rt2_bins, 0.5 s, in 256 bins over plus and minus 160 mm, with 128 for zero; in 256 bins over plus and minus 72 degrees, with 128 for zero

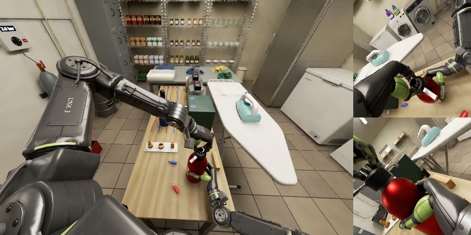R 423 112 113, 22 97 -8, 98 -22 1, 90, tips 15 -11 122, 22 93 127, 4 93 126, -11 93 122, -27 92 108. L 417 108 255, 1 0 -100, -64 76 0, 17, tips 14 -30 124, 24 -64 126, 5 -61 125, -10 -41 58, -21 -39 53. Base. Head 30 39. Camera 96 45 692, 67 39 -63, 50 -87 0

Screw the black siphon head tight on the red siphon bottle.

0 128 128 128 128 128 128 57 128 128 128 128 128 128 128 128 128 128 128 128 128 128 128 129 128 128 129 127 72 249 128 128 128 128 128 128 128 128 128 128 127 127 128 127 127 128 128 128 128 128
